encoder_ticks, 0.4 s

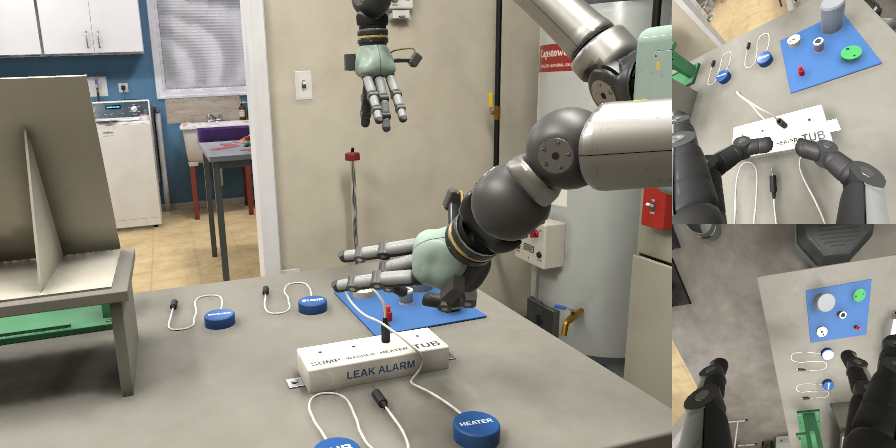R joints -25 143 27 90 -78 46 30, 520 -395 315, 0 0 -100, 0 100 0, 126, tips 0 -76 145, 23 103 129, 0 74 147, -23 103 129. L joints 85 47 -91 98 -41 15 129, 608 58 113, 19 -72 -67, -91 11 -39, 22, tips 0 21 129, 23 -101 130, 0 -19 130, -23 -103 129. Torso joints 616. Base. Camera 856 758 391, -20 -95 -23, -97 22 -4
1759,3680,2358,3074,1157,2576,2394,126,0,-76,145,23,103,129,0,74,147,-23,103,129,3016,2586,1009,3166,1585,2216,3515,22,0,21,129,23,-101,130,0,-19,130,-23,-103,129,616,0,0,2048

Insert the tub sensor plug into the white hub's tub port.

1759,3679,2358,3074,1157,2576,2394,126,0,-75,145,23,102,129,0,74,147,-23,102,129,2985,2526,1006,2921,1551,2395,3562,22,0,21,129,23,-103,130,0,-19,130,-23,-102,129,617,0,0,2048
